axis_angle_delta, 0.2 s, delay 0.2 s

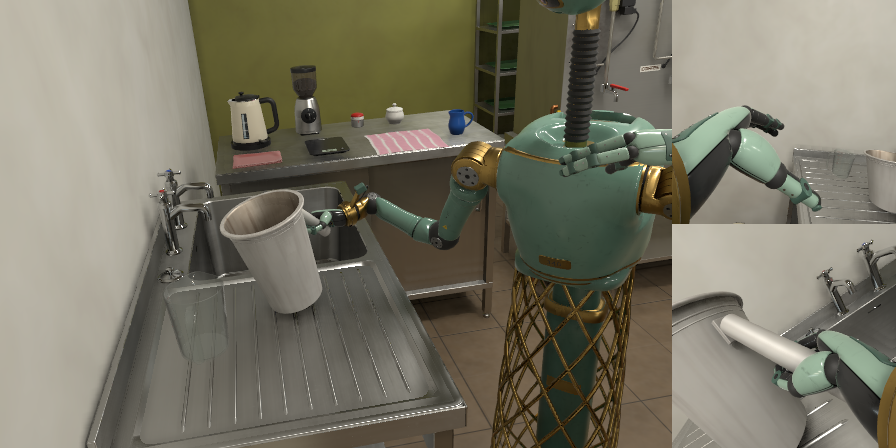R 196 -557 1030, 97 18 -18, 19 -98 0, 0, tips 19 46 95, 18 38 79, 4 28 63. L 402 100 1352, -16 -84 -51, -89 35 -30, 81, tips 13 10 103, 18 -89 104, 3 -89 105. Camera 1132 251 1600, -72 -56 -41, -58 81 -7

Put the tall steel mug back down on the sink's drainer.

right position: -0.3 0.0 3.9; rotation: 0.65 -0.74 -0.17 0.4; thumb: 0.3 2.2 -1.7; index: -0.1 -0.8 -1.2; middle: 0.2 0.0 -0.9
left position: -0.2 -0.1 3.8; rotation: -0.66 -0.74 0.14 0.2
